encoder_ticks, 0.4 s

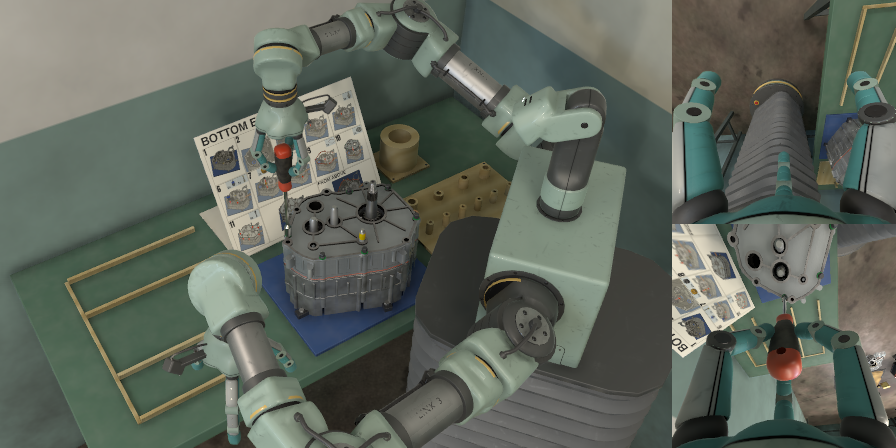R joints 117 18 -97 79 -106 119 104, 522 -70 369, 0 -1 -100, -13 99 -1, 28, tips 0 -21 146, 19 11 146, -19 11 146. L joints 117 67 -97 111 -120 128 -11, 409 369 312, 0 0 -100, 98 -19 0, 142, tips 0 82 146, 71 -41 147, -71 -41 147. Torso joints 351. Base. Camera 53 927 1295, 24 -67 -70, -94 -35 0
3378,2248,946,2949,845,3400,3228,28,0,-21,146,19,11,146,-19,11,146,3377,2809,947,3315,687,3507,1919,142,0,82,146,71,-41,147,-71,-41,147,351,0,0,2048

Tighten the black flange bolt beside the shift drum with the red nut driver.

3392,2246,947,2940,850,3409,3208,13,0,-10,141,7,4,139,-7,4,139,3377,2810,947,3316,687,3507,1919,142,0,82,147,71,-41,147,-71,-41,147,351,0,0,2048
